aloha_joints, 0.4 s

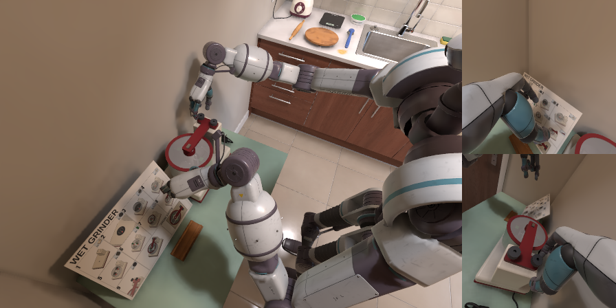R joints 59 36 -36 86 79 -83 -43, 739 -192 274, 0 -1 -100, 29 96 -1, 34, tips 22 23 153, 21 100 155, 8 55 93. L joints 33 25 -18 132 -1 -106 88, 635 213 365, 49 -30 -82, -55 -84 -2, 45, tips 21 -13 153, 21 -103 155, 9 -54 93. Torso joints 552. Base. Camera 384 512 1030, 16 -56 -81, -94 -34 4
[0.572, 0.434, -0.310, 2.308, -0.013, -1.845, 1.537, 0.38, 0.021, -0.013, 0.153, 0.021, -0.103, 0.155, 0.009, -0.054, 0.093, 1.034, 0.630, -0.635, 1.494, 1.378, -1.441, -0.754, 0.29, 0.022, 0.023, 0.153, 0.021, 0.100, 0.155, 0.008, 0.055, 0.093, 0.552, 0.000, 0.000, 0.000]

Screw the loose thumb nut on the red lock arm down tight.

[0.572, 0.435, -0.310, 2.310, -0.014, -1.847, 1.538, 0.38, 0.022, -0.013, 0.153, 0.022, -0.102, 0.155, 0.009, -0.054, 0.093, 1.036, 0.646, -0.622, 1.470, 1.393, -1.450, -0.788, 0.25, 0.022, 0.023, 0.153, 0.022, 0.090, 0.155, 0.009, 0.055, 0.093, 0.552, 0.000, 0.000, 0.000]
